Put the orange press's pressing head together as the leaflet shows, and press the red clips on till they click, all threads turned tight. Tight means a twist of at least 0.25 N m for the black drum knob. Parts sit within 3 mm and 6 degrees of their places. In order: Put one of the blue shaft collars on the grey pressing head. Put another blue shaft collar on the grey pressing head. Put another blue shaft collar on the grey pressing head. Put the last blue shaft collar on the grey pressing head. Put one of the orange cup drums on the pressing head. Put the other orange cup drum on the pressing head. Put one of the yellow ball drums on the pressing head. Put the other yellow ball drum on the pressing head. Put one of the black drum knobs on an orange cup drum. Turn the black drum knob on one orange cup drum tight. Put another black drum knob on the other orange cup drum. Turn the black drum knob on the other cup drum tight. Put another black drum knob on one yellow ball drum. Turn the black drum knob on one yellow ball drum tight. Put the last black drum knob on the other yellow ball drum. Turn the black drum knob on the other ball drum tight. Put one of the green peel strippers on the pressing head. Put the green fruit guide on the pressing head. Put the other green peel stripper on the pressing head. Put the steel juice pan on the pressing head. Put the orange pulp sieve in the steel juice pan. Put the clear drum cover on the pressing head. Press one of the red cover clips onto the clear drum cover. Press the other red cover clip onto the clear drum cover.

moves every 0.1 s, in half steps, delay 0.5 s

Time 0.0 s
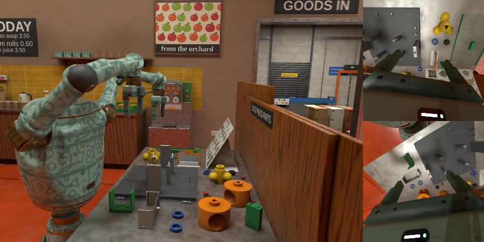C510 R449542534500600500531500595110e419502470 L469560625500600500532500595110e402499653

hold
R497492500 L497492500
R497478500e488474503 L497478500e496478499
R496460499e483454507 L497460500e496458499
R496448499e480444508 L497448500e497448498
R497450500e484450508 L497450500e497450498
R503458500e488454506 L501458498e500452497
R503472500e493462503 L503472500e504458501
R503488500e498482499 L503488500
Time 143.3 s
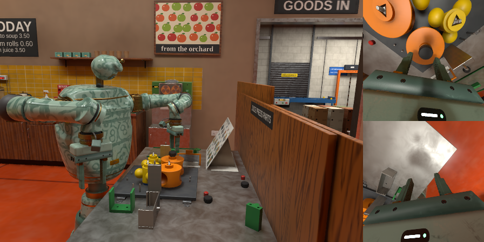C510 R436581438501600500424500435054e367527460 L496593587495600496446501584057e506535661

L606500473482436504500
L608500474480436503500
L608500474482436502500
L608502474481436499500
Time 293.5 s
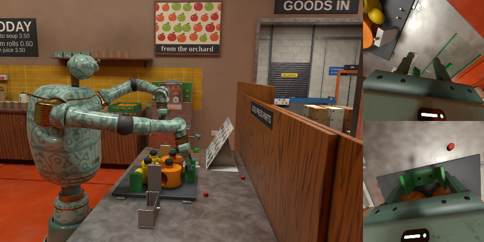C510 R515613571533594497492500400095e440552529 L471580648500600500474500597053e421514700

hold
hold
R497486498 L504502501500492500500
R497464498 L514508505499476502500
R488442489 L527514510498460506503
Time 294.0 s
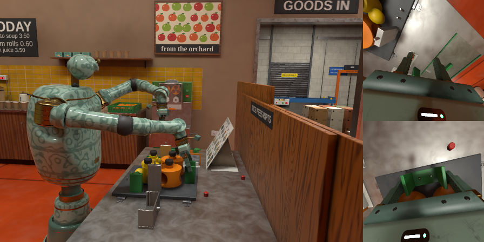C510 R515614571533594497492500400108e440552530 L471581649500600500474500597053e421514700

R467432474 L538520513497446508500
R446432458 L543522512495438506500
R435438450 L545522510496436505500
R430440450502500501500 L543522512495436504504
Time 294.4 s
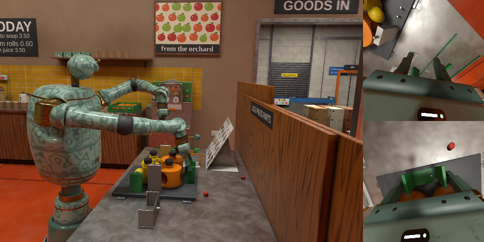C510 R515610571533594497492500400108e440550528 L472581649499600500467500594053e422515699

R430442450e479470410 L545522513493436503500
R432442451 L547522514493436503500
R433444449 L547522514493436503500
R443450456 L548522512493438500504
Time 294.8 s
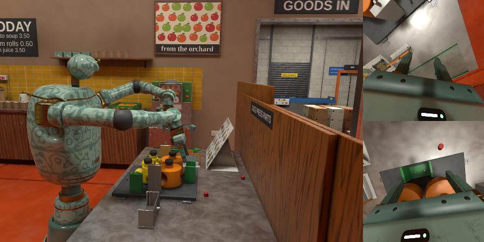C510 R505597563533594497492500400108e440542510 L481586652494600495431500572056e427519696

R456462468 L546524511491438499500
R472478480 L548524512491436499500
L549524514491436499500
R497498498 L551522515492436497505
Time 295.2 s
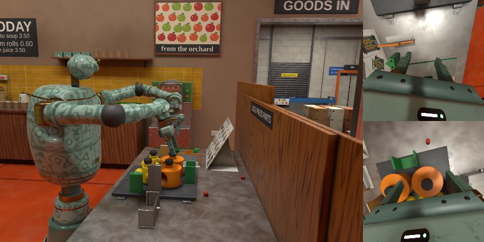C510 R491585553534594498492500400108e435535492 L491591654495599488406499533060e431524694

L551522515494436495500
L551522515492436494500
L548522515493436493500e509516491
L550520516493436493504e508512489
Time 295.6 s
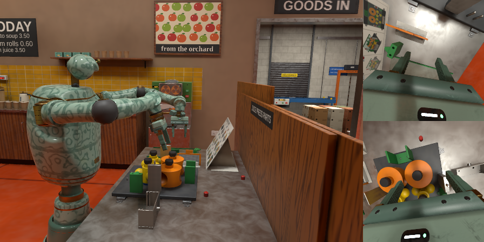C510 R485580548533594497492500400108e432532486 L502596657502598481401499487064e434529692

L553520516494436491500
L551520518494436491500
L550522516497438490500
L543518516499446492503
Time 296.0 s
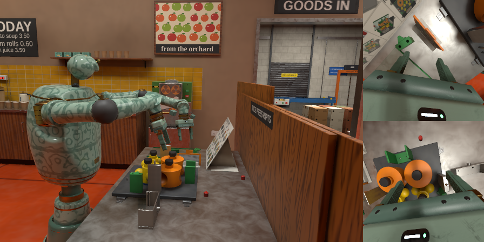C510 R485580548533594497492500400108e432531486 L513601660514597479418499443069e436534689

L532512511499460492500
L518506506499476494500
L508502503500490497500
hold
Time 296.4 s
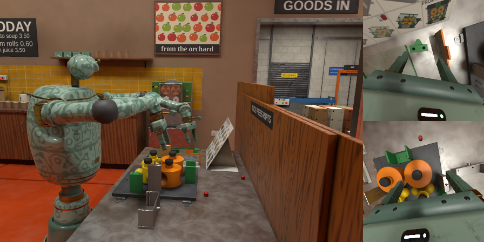C510 R485580548533594497492500400108e432531486 L523606664527595485452499412073e439537685

hold
hold
hold
L496514492
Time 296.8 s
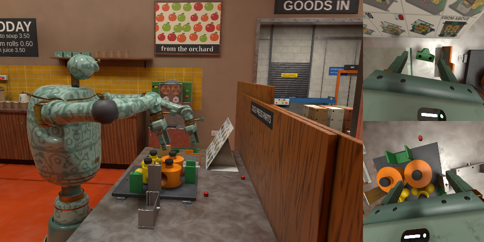C510 R485580548533594497492500400108e432531486 L528608665533594490471500404076e441539683

L493532485500502500500
L495548486
L499554492
L498548496
L498534499
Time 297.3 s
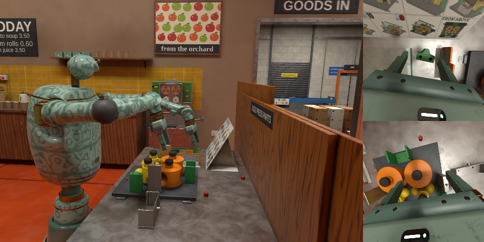C510 R485580548533594497492500400108e432531486 L528609665533594490471500404076e441540683

hold
L498504499
hold
L498500499502500501460
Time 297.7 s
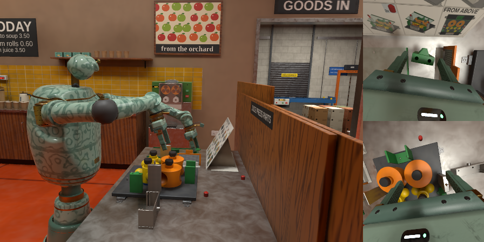C510 R485580548533594497492500400108e432531486 L528620663533594490470500405076e442545680

L500498500500500500460
L500498500500500500460
L499498502500500500490
L497498500500500500490
L497498500500500500490
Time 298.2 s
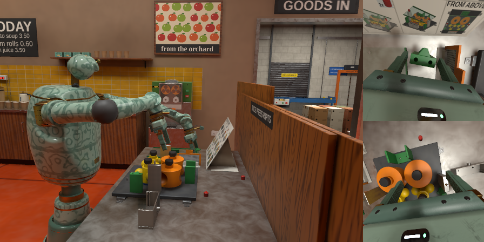C510 R485580548533594497492500400108e432531486 L528622663533594490470500404076e442547680

L500498500
hold
hold
hold
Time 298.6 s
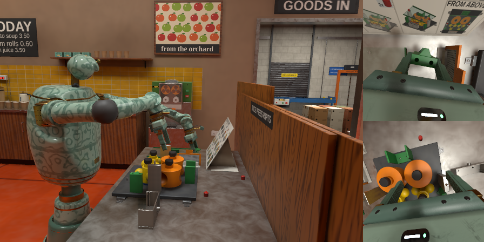C510 R485580548533594497492500400108e432531486 L528622663532594490470500405056e442547680

hold
L498470499501502498500
L498438499500506500500
L498408499500516500500
R497498500 L495396496500526500500
L490388493499534502500
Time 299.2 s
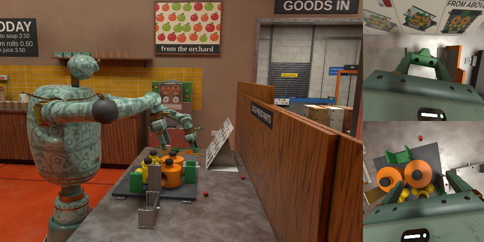C510 R485580548533594497492500400108e432531486 L528622663532594490470500405056e442547679

L477390491499536502500
L450408481499538502500
L422432471499540502500
L403462464499538502500
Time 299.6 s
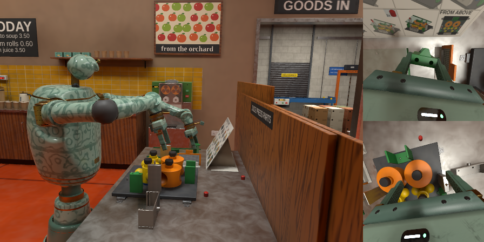C510 R485580548533594497492500400108e432531486 L528608662532594488463501407056e440538683

L392486461499536502500
L388498461499534502500e444490553
L388500461499534502500
L386500459498532503500
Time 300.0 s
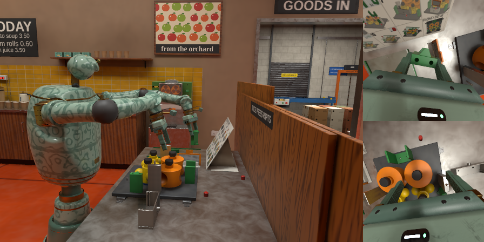C510 R485580548533594497492500400108e432531486 L520588660528594480440501420056e434528691

L386502459498532503500
L386500459500532503500
L388500456500534503500
L399500442499536502500
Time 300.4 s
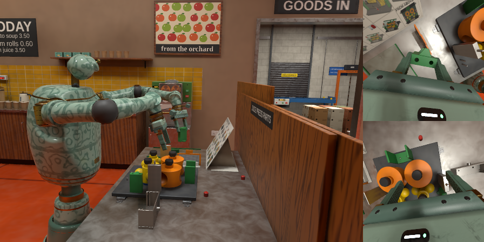C510 R485580548533594497492500400108e432531486 L499584652522594474421501438056e422526703

L416500425499536502500
L446502404499536502500e543478467
L472512396499536502500
L487542409499538502500
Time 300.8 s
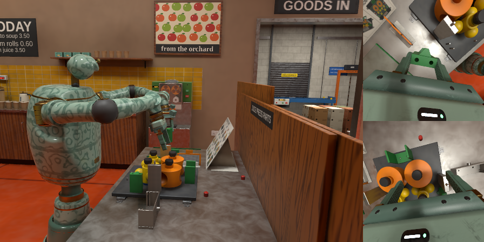C510 R485580548533594497492500400108e432531486 L475584644515594470409501458056e412528709

L493570435499538502500
L495572466498530499500
L497556488498520499500
L497532498
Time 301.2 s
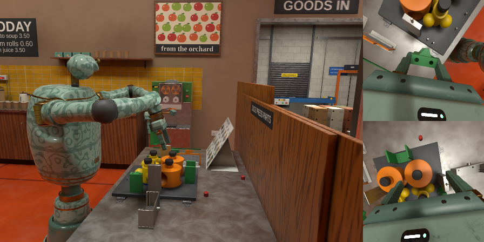C510 R485580548533594497492500400108e432531486 L461585627507594467402501482056e420524704

hold
hold
hold
hold
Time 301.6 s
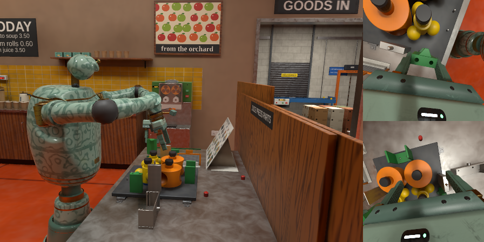C510 R485580548533594497492500400108e432531486 L459597616498594466400500506056e429529697

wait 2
L494516495502502501500
L489534492502504501500
L492544494
L497544498
L497544500
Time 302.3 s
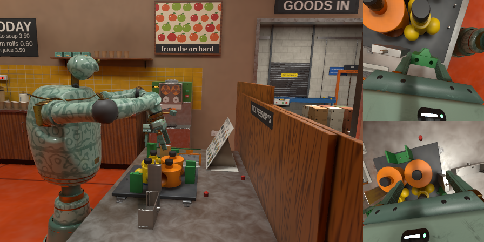C510 R485580548533594497492500400108e432531486 L459600616497594466400500508056e429530697

L499540502
L499526502
hold
hold
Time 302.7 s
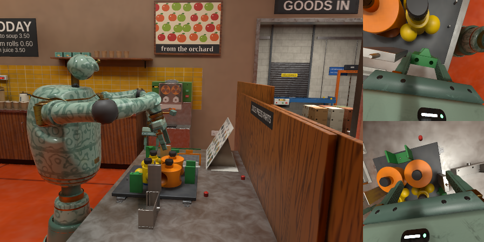C510 R485580548533594497492500400108e432531486 L458607614496594466400500510056e431533695

L498500499503500500512
hold
hold
hold
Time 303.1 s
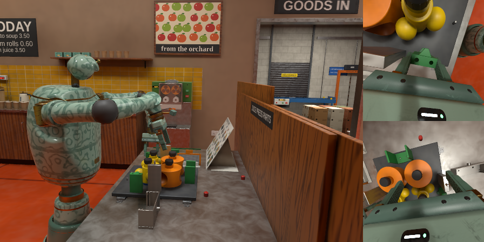C510 R485580548533594497492500400108e432531486 L458614614496594466400500510056e432536695

R498500496500504500493 L499496502
R497510480500514503500 L500476500e497484500
R491522461501528506488 L498450499e491470509
R486532441503544510500 L500422497498500499500e488460506
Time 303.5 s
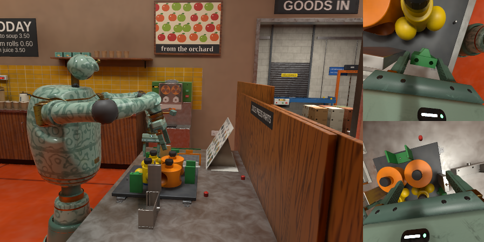C510 R485580548533594497492500400108e432531486 L458614614496594467400500510068e432536694

R484542427505554511489 L506408499
R486542421505558511500 L529408504
R481550420506560512488 L549426511
R485546422507560510500 L575440515
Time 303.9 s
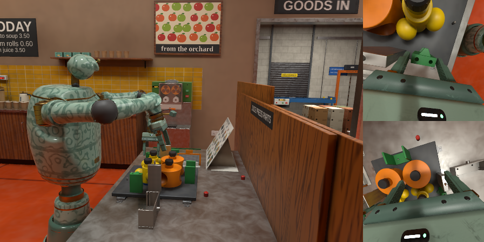C510 R484582544530595494482500402089e431532485 L458609614497594467400500510068e432533695

R485544422507560510489 L586454518
R484544424509560509500 L590460519
R484544424510560507488 L586464518
R484546427511560505500 L567472514
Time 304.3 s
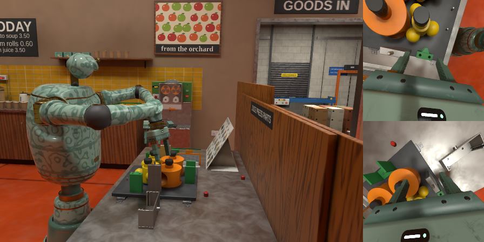C510 R481591528518598488444501417066e427537478 L463591616497594467400500510068e429525695

R484544427511558505489 L545480510
R486544428512558504500 L523490506
R488540432512554501495
R489532447509542501500
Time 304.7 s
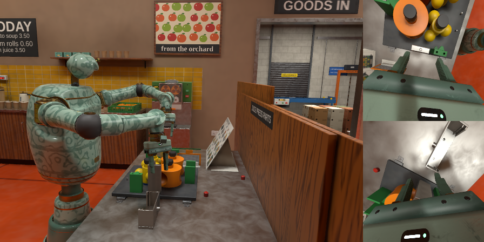C510 R478601512506599489414500450043e421544470 L482583619496594466401500510068e434522689

R491522464506528499500
R496510482503514500500
hold
hold
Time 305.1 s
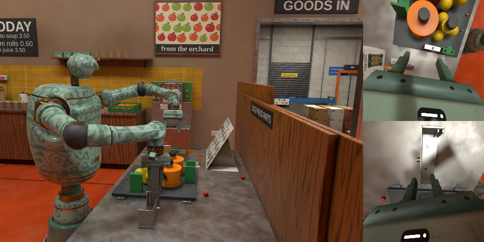C510 R476610497500600497401500490027e413551463 L488580621496594466401500510068e436522687

R499498502500500500500
hold
hold
R512522501
